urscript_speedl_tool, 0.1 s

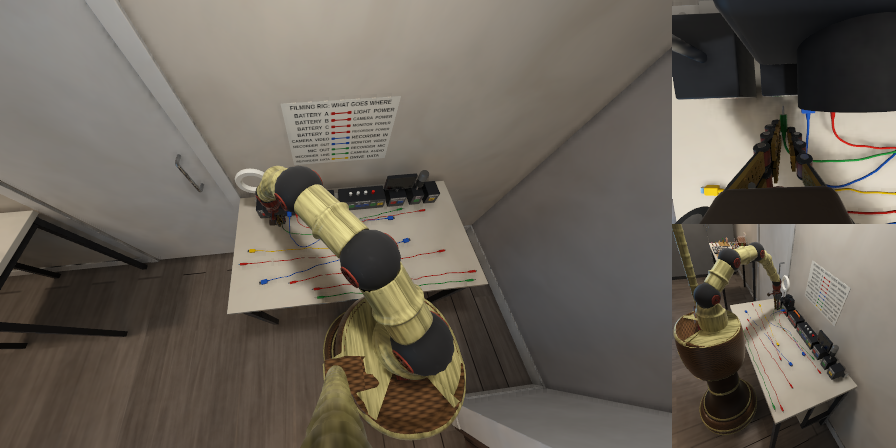R -272 995 558, -1 100 10, 99 0 11, 10. Base. Head -6 61. Camera 1050, 1 88 48, 100 -1 0

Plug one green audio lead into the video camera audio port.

speedl(in_tool([0.017, -0.004, 0.005, 0.00, 0.00, 0.00]), a=5)
rq_move(255)
set_base([0.000, 0.000, 0.00])
set_head([0.00, 0.00])
